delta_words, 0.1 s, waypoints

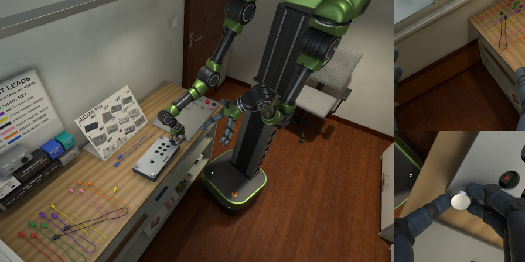R -51 1121 976, -1 100 1, -99 -1 -12, 15, tips 0 -17 144, 12 16 146, -12 15 146. L 109 662 632, -61 53 -59, -49 34 81, 126, tips 0 75 145, 12 -75 147, -12 -74 146. Base. Camera 1184, 5 72 70, 100 -7 0

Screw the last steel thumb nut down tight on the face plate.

R left 1 near 1 tipnear 1 cw 63 close 14t500513495i500491497m500491497 L right 0 tipaway 0t500499500i500500500m500500500 B500500500
